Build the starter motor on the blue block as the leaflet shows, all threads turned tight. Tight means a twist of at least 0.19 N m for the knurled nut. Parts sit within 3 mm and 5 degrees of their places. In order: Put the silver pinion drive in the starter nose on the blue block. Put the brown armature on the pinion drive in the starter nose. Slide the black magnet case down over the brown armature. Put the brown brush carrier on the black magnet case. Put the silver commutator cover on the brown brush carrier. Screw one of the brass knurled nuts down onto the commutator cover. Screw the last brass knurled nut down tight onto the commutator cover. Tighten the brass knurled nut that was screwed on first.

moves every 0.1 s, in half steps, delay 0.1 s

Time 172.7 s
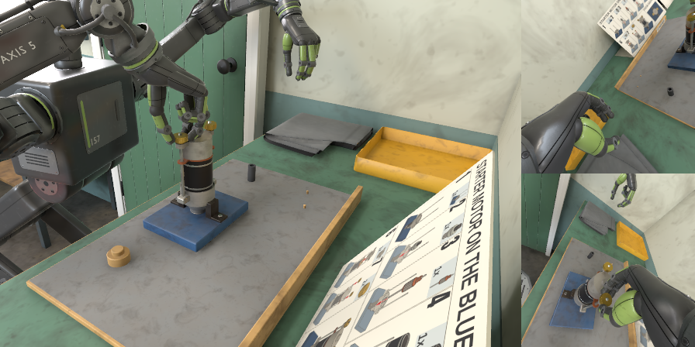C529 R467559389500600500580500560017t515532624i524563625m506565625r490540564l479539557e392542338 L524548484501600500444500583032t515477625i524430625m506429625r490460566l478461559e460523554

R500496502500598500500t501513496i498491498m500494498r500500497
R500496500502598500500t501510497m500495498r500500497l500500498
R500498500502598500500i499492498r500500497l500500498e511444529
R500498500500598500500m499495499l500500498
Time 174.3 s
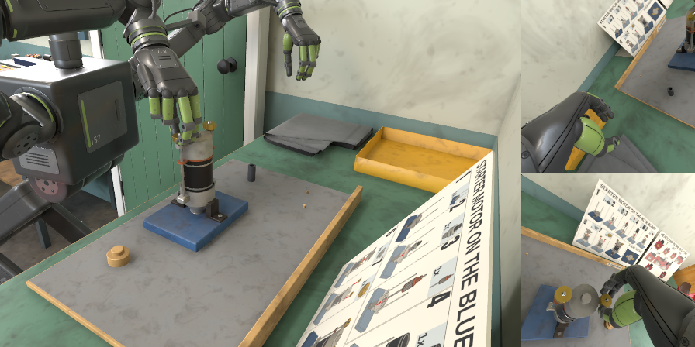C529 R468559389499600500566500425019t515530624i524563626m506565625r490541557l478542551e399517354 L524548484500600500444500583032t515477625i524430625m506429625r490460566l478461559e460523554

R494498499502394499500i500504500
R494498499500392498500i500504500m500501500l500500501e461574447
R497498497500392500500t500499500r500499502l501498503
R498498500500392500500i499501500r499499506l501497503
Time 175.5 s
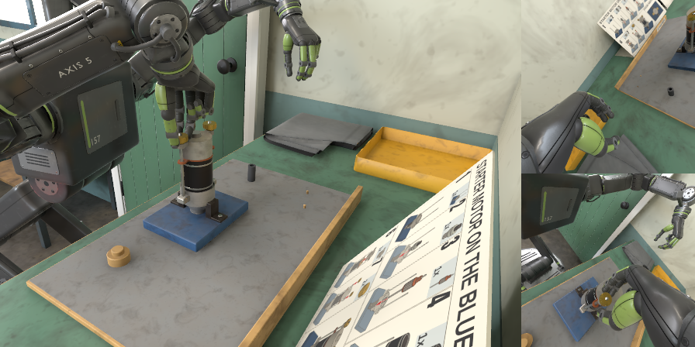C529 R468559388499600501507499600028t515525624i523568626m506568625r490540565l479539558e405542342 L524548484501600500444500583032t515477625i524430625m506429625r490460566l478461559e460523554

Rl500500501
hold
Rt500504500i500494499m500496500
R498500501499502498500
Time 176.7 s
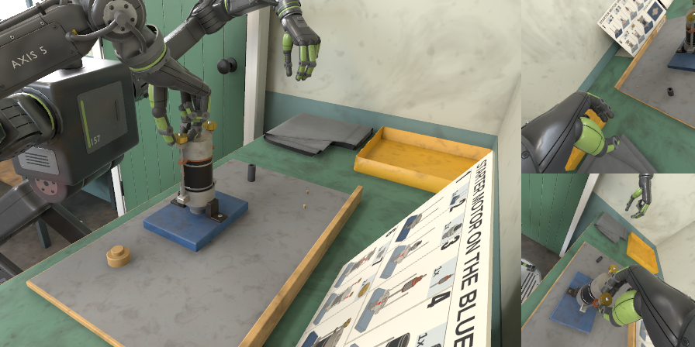C529 R467559388500600499567501574018t515533624i524565625m507567625r490540565l479539558e394542339 L523548484501600500444500583032t515477625i524430625m506429625r490460566l478461559e460523554

R500498502502608499500t502513496r500500497l501501497
R500496502502608499500t502514496i498492498r500500497l501500498e488458516
R500496502500608500500m500494498r500500497l500500498
R501496502500610500500r500500497l500500498
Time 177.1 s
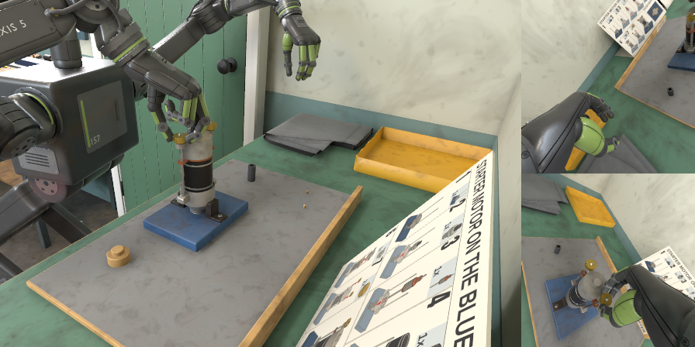C529 R467559389500600500600500503016t515533623i524564625m506565624r490540561l479540555e388536340 L524548484501600500444500583032t515477625i524430625m506429625r490460566l478461559e460523554

R502496500500610500500l500500498e534424554
R502498500500608500500r500501497l500501498
R500496500500602498500
R500496498500564498500
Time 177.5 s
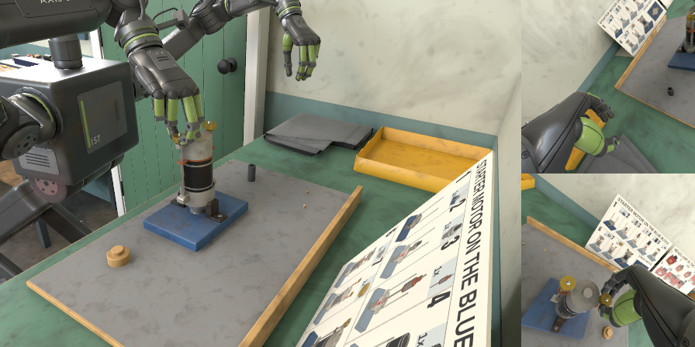C529 R468559389500600499571500429016t515532624i524563625m506564624r490540558l479540552e395521350 L524548484501600500444500583032t515477625i524430625m506429625r490460566l478461559e460523554

Rr500501499l500501499
hold
hold
R499498498501492502500t501512496i499495498m500497499r500501499
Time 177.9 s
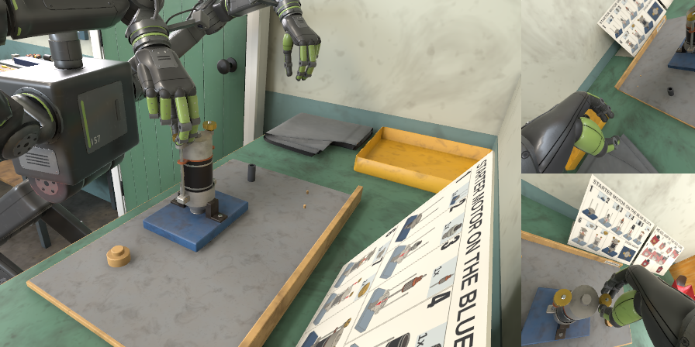C529 R468559389500600499556499417016t515532624i524563625m506564624r490541557l478541551e399516356 L524548484501600500444500583032t515477625i524430625m506429625r490460566l478461559e460523554

R499498498501478502500t500504499i500498500m500499500r499500500e486508488
R497496497502448500500t500499500i500501500m500501500r500499500
R497496497502418500500t500497500i500503500m500503500
R497498497502404500500t499497500i500504500m500504500
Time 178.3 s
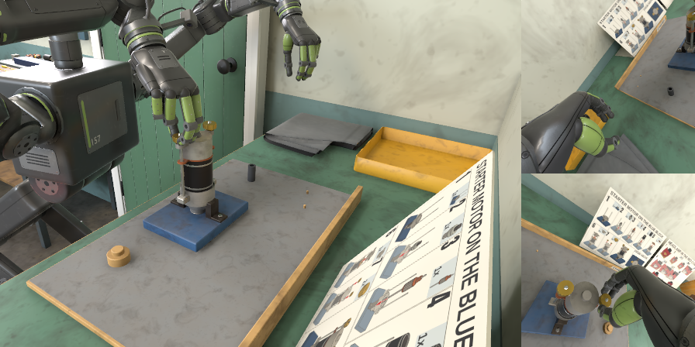C529 R468558389499600500576501435019t516530624i524564626m506565625r490541557l478541551e396519352 L524548484500600500444500583032t515477625i524430625m506429625r490460566l478461559e460523554

R496500499502402500500e463564450
R496500501502402499500m500499500
R498498500500404498500t500498500m500499500r500499502l500499504
R498498500500404498500r500500505l500499503
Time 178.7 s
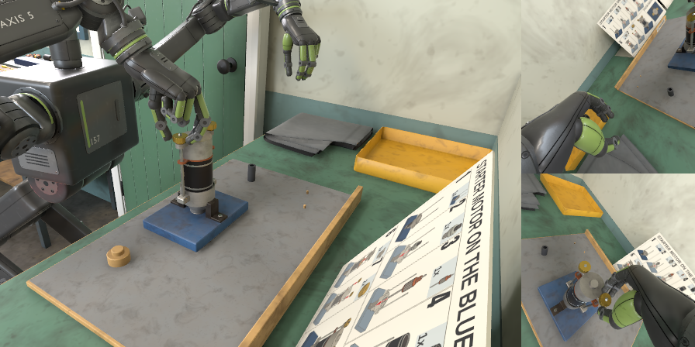C529 R467559389498600500600502503024t515528624i524568626m506567625r491541557l478541551e389533341 L524548484501600500444500583032t515477625i524430625m506429625r490460566l478461559e460523554

R498498500502404499500t500498500m501501500r500500505l500498506e507534487
R499498498500404500500r500500503
R499498498500404500500r499501504l501499504
R500498500500402498500
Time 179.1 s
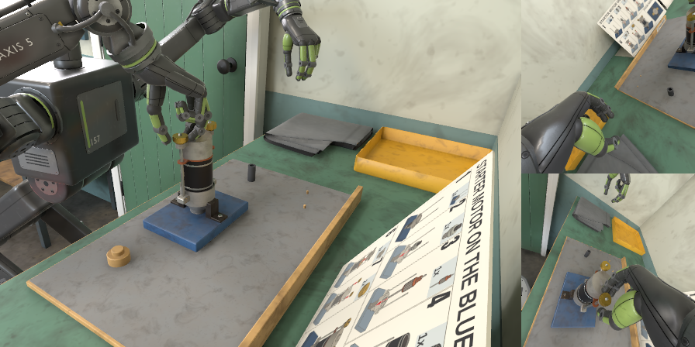C529 R467558388498600500573501568027t515526624i524568626m506568625r491540562l478539558e391541338 L524548484501600500444500583032t515477625i524430625m506429625r490460566l478461559e460523554

R500498500500402498500r500500502e562500517
R500500500500404500500r500499501
R498500501500410500500r500499501
R498498501500444498500
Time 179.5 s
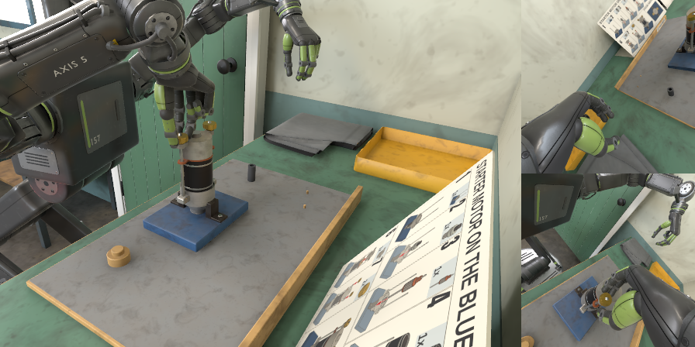C529 R468559388498600500509500600027t515526624i524568626m507568625r490540565l479539559e404542342 L524548484501600500444500583032t515477625i524430625m506429625r490460566l478461559e460523554

Rr500500501
R496498501500498500500
hold
Rt500505501i500494500m500495501
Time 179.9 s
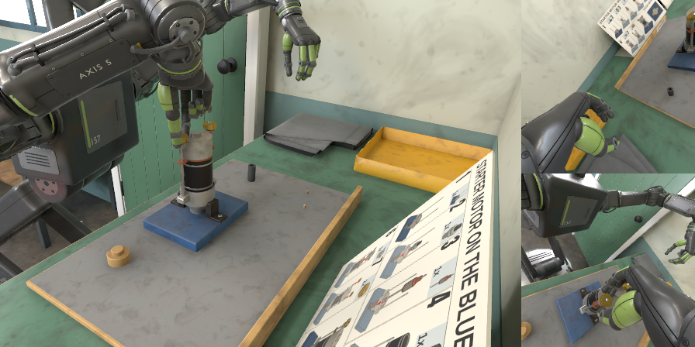C529 R467558388499600501493499600027t515526624i524568626m507568625r490540566l479539559e410542344 L523548484501600500444500583032t515477625i524430625m506429625r490460566l478461559e460523554

R500498500498502500500t500509501m500490501
R500498500499504498500t500505500i500494500m500499500
R498498500499508498500t500504500i499498500m500499499e488494497
R497500497498518500500t501510497i499495498m499494497r500500499
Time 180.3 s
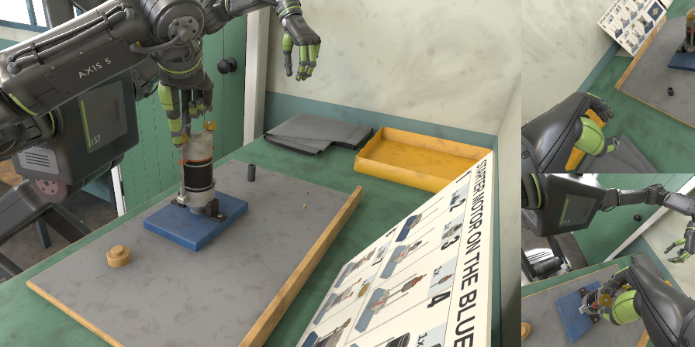C529 R468558388500600500495500600019t515530625i524563626m507566626r490540566l479539559e410542344 L524548484501600500444500583032t515477625i524430625m506429625r490460566l478461559e460523554

R498498500500544500500t502516494i498491497m499489496r500500497l500500497
R498498500500568500500t502516494i498490497l501500497
R496498499500580498500t502518494i498490497m500489496r500500497e437500479
R498498500500582498500t502519493i498488496m500488495r500500497l501501498
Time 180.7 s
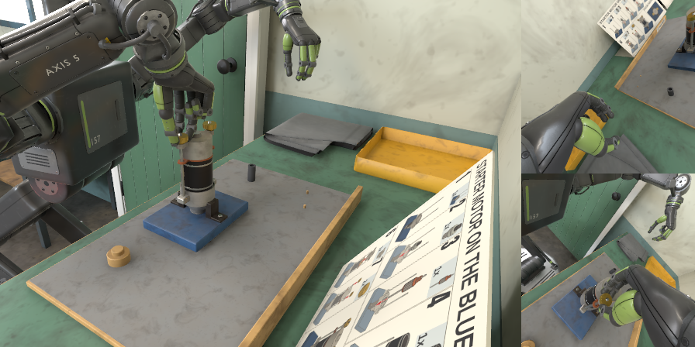C529 R467559388499600499532501595016t515533624i524563626m506565626r490540563l479539557e402542341 L524548484501600500444500583032t515477625i524430625m506429625r490460566l478461559e460523554

R498496500500584498500t502521492i498487495m500487495l500500498
R498496500500578500500r500500497l500500498
R498496500500548498500l500500498e474490498
R498496500500518498500i497488496r500501497l500501498
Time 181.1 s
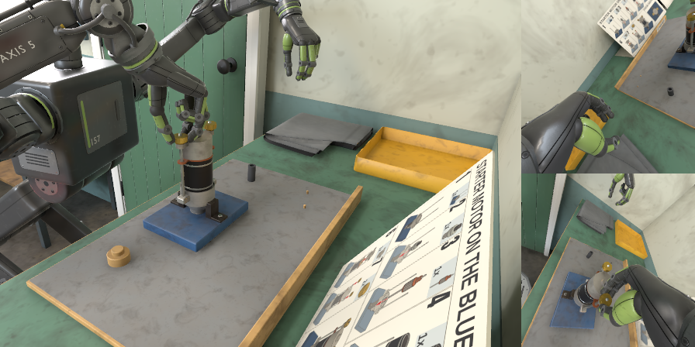C529 R467559389499600500578501562015t515533624i525562625m507564626r490540560l479539554e391542338 L524548484501600500444500583032t515477625i524430625m506429625r490460566l478461559e460523554

hold
hold
R498496500500538500500t502522492m499488495r500501499l500501499
R498496500500578500500
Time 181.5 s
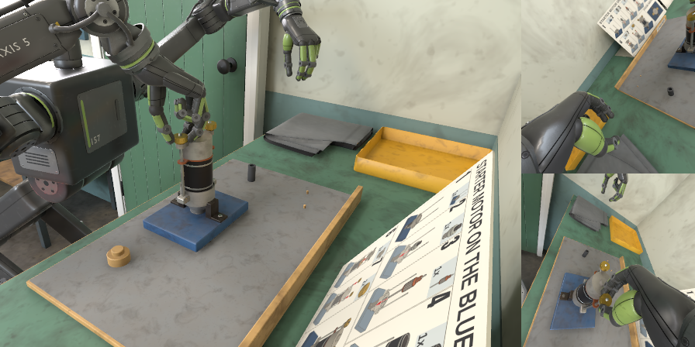C529 R467559389500600500583500556016t515533624i524562625m507564626r490541558l479540552e390541338 L524548484500600500444500583032t515477625i524430625m506429625r490460566l478461559e460523554

R498496500500590500500e488464514
R500496500500586500500r499501499l500501499
R500496498498556500500t501518494i498489497m500490496
R499496498t502521492i498488496m500489495r500501499
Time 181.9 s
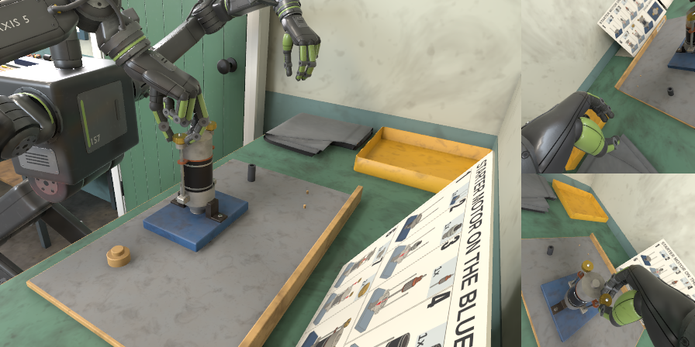C529 R467559389500600500600500497016t515532624i524562625m506564626r490542557l478542551e388535341 L524548484501600500444500583032t515477625i524430625m506429625r490460566l478461559e460523554

R499496498500504500500t502522492r500501499
hold
Rm499489496
R499496498500504500500
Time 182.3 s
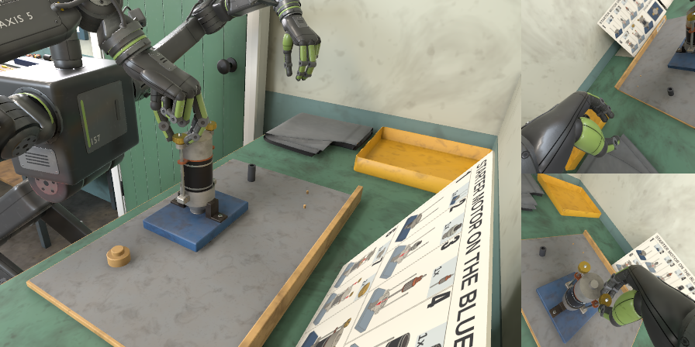C529 R468559389500600500600500493016t515532624i524562625m507564625r490543556l478542551e388533341 L524548484501600500444500583032t515477625i524430625m506429625r490460566l478461559e460523554

R499496498500538500500
R498498500500572500500e521448534
R500498500500588502500
R500496500500588500500
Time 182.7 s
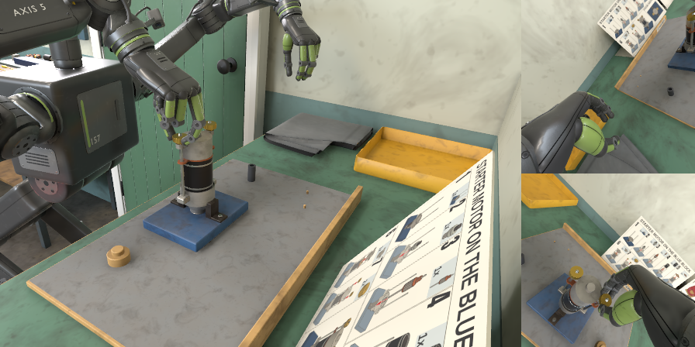C529 R468559389500600500591500458015t515532624i524562625m506563626r490543556l478542551e390528345 L524548484501600500444500583032t515477625i524430625m506429625r490460566l478461559e460523554

R499496498500556500500t501519493i498490496m500491496
Rt501516495i498492497m500493497
R497496497500502500500t501518494i498491497m500492497
Rt502521493i498490497m500491497
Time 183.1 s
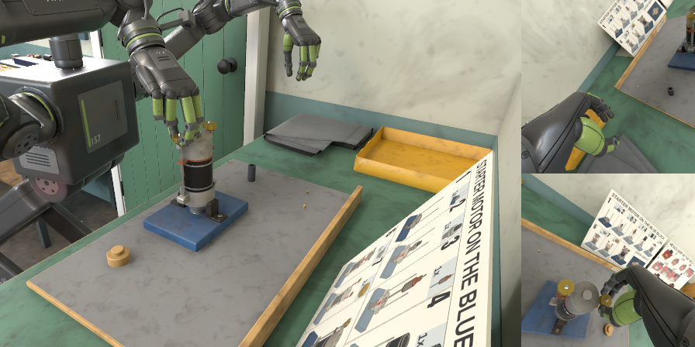C529 R468559389500600500572500431016t515531624i524562625m506563625r490543556l478542551e396520351 L524548484500600500444500583032t515477625i524430625m506429625r490460566l478461559e460523554

R497496497500498500500t501517494i498492497m500493497
R497496497500492500500t500506499i499497499m500497499
R497498497500478500500t500499500i500501500m500501500
R496498499500446500500t500497500i500503500m500503500e471534468
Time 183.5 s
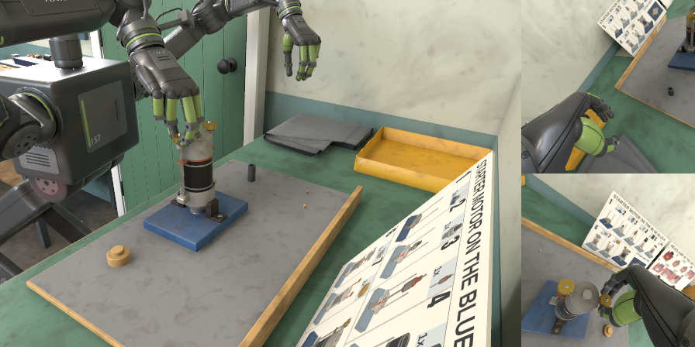C529 R468559389500600499575500434017t515530625i524562625m506563626r490543556l478542551e396520351 L524548484500600500444500583032t515477625i524430625m506429625r490460566l478461559e460523554

R496498499500412500500t499495500i500505500m500506500
R496498499502398500500t499495500i500506500r500498504l501498502
R497498497500396500500t500497500i500504500r500499504l500499503e475566459
R497498497500396500500i500501500m500500499r500498507l501498506
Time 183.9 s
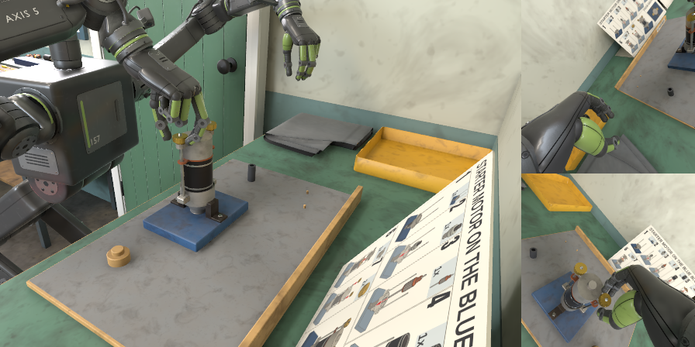C529 R467559389499600500600501491028t515525625i524568625m506569626r490541558l478541552e390531343 L523548484501600500444500583032t515477625i524430625m506429625r490460566l478461559e460523554

R498498500500396500500l500499504
R500498500500396500500m500499500r500500504e519532490
R498498500500396498500r500500502l500500502
R498498500500396500500r500500502e548508507
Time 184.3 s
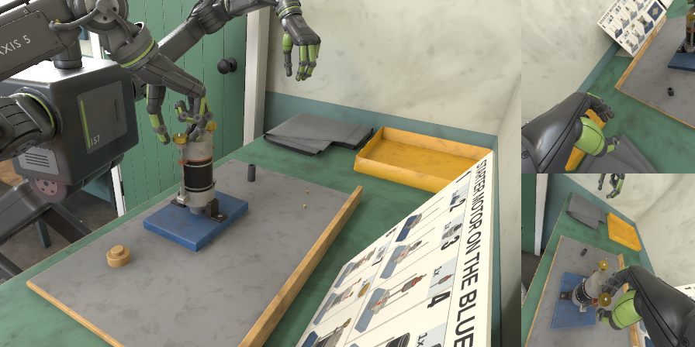C529 R467558388499600499577501564028t515525625i524568625m506568625r490540564l478540557e390541338 L524548484501600500444500583032t515477625i524430625m506429625r490460566l478461559e460523554

R500500500500396500500r500500502
R500500500500396500500l501500501
R500500500500404500500e575496530
R500498502500440498500l500500501
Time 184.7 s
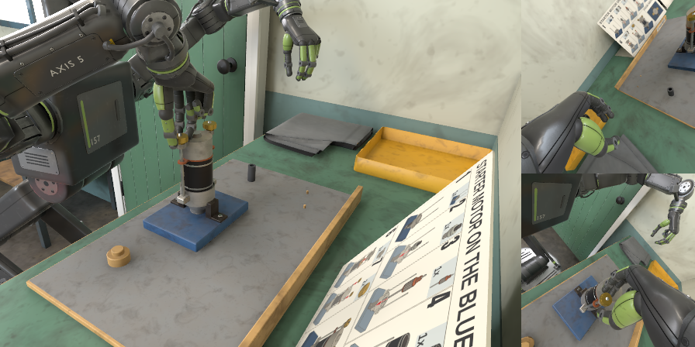C529 R468559388499600500510500599028t515525625i524568625m506568626r490540566l479539559e404542341 L524548484501600500444500583032t515477625i524430625m506429625r490460566l478461559e460523554

R498498501500478498500
R496496501498496500500
R496498499
hold
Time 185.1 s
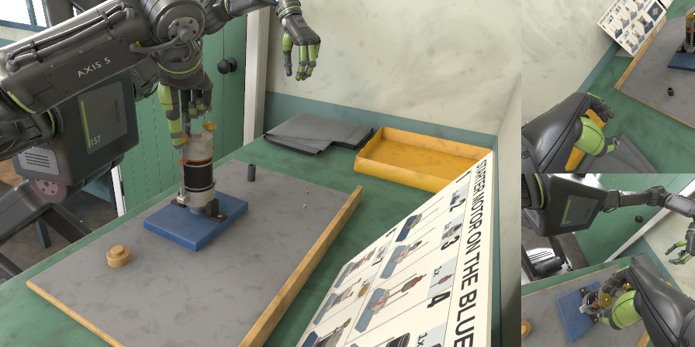C529 R468558388500600500492500600028t515525625i524568625m506568626r490541566l478539559e409541344 L523548484501600500444500583032t515477625i524430625m506429625r490460566l478461559e460523554

hold
hold
R498498501500502500500t500506500i500490500m500495500
R498498501502506500500
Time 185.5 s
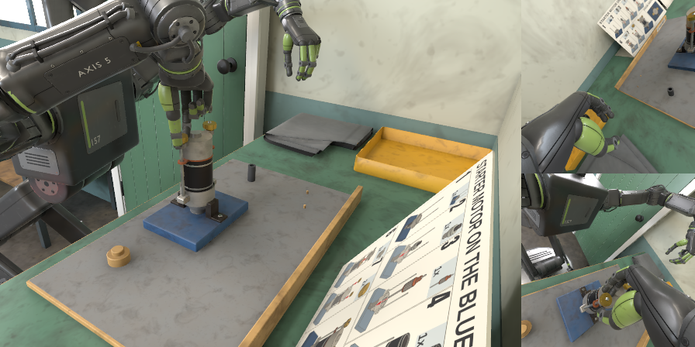C529 R468559388500600500492500600028t515525625i524568625m506568626r490541566l478539559e409541344 L524548484501600500444500583032t515477625i524430625m506429625r490460566l478461559e460523554

R498498501500510498500t500506500i500497500m500494500
R498498500500516500500t500505499i499502499m500500499
R499498498500542500500t501505498i499495498m500497498
R498498500500570500500t502513496i498489498m500493497r500500497l501500498e444500478
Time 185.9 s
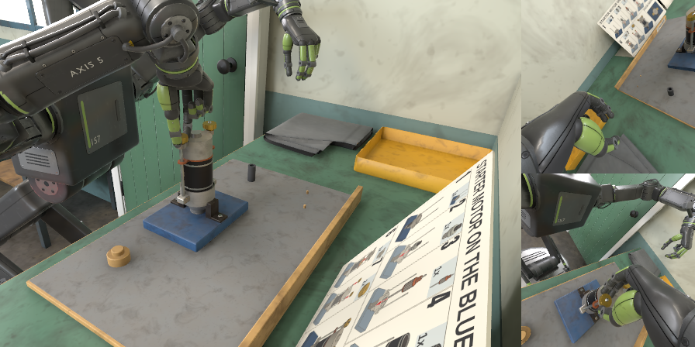C529 R468559388499600500504500600020t515530625i524565626m506566626r490541566l478539559e408542343 L524548484501600500444500583032t515477625i524430625m506429625r490460566l478461559e460523554

R496498501500582498500t502515495i498486497m500490497
R496498499500582498500t502516495m500489496r500500497l501500497
R499498498500584500500t503519494i497487496m499488496r500500497e447494489
R500498500500578500500t505521493m499487495r500500497l501500498
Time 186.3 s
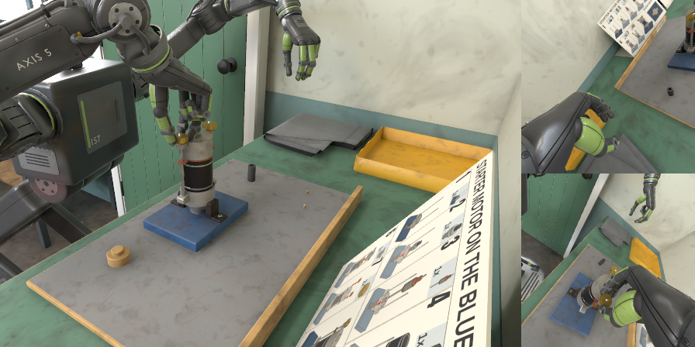C529 R467559389500600500559500581016t513532624i525561626m507565626r490540563l479540557e396542339 L524548484501600500444500583032t515477625i524430625m506429625r490460566l478461559e460523554

R499496498500550498500i497487495r500500497l500500498
Rm500489495r500500497l500500498
R499498498500504500500t505519494i498488496l500500498
Rt505521492i497487495r500501497l500501498
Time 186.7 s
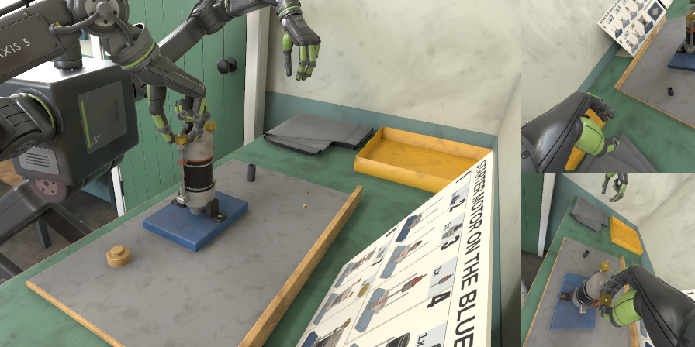C529 R467559389500600500580500559015t514532624i525561626m506564625r490540559l479540554e390541338 L524548484500600500444500583032t515477625i524430625m506429625r490460566l478461559e460523554

Rl500501498
Rt503516495i498490497m500492497
R499496498500492500500t501505499i499496499m500497499r500499501l500499501
R499496498500482500500t500499500i500501500m500501500
